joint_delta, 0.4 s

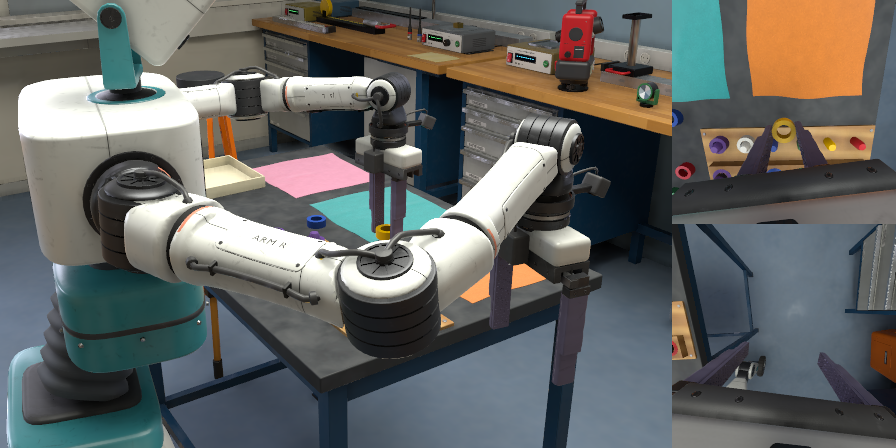R joints 86 58 -73 92 -92 104 -147, 485 -355 115, 0 0 -100, 0 -100 0, 128. L joints 85 31 -80 84 -96 97 70, 524 160 62, 0 1 -100, 31 -95 -1, 40. Torso joints 351. Base. Camera -26 -1048 628, 32 86 -39, 93 -35 -2

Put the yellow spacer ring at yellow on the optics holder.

L498421498518501504612494
